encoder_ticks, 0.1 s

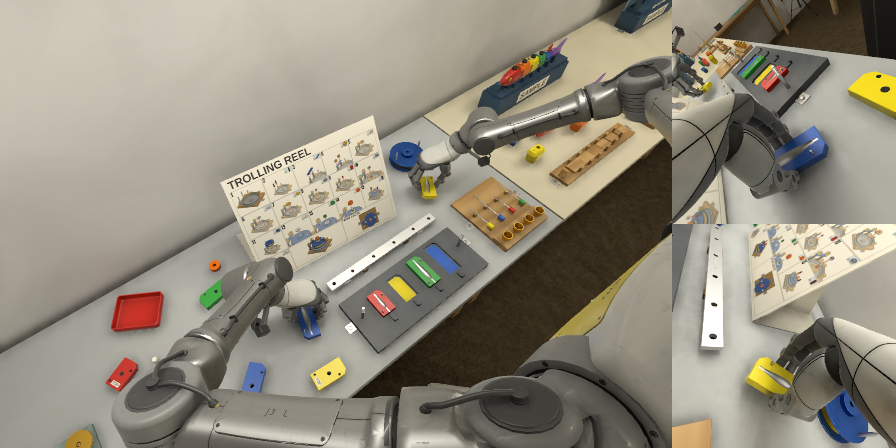R joints 52 62 -84 93 87 -22 -19, 629 -297 43, 0 0 -100, 58 82 0, 34, tips 14 25 134, 25 76 135, 7 76 135, -11 44 64. L joints 54 56 -84 97 110 -44 -75, 519 216 19, 0 0 -100, 28 96 0, 35, tips 14 -24 134, 26 -75 135, 7 -75 135, -11 -47 60. Torso joints 865. Base. Camera 157 392 952, 47 -35 -81, -60 -80 -1
2645,2751,1090,3106,3039,1799,1833,34,14,25,134,25,76,135,7,76,135,-11,44,64,2658,2682,1097,3149,3294,1544,1200,35,14,-24,134,26,-75,135,7,-75,135,-11,-47,60,865,0,0,2048

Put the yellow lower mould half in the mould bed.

2678,2781,1127,3151,3146,1713,1696,19,16,48,127,24,64,132,7,64,131,-11,45,61,2658,2681,1096,3149,3293,1544,1200,20,11,-48,127,24,-64,132,6,-64,131,-11,-47,60,865,0,0,2048
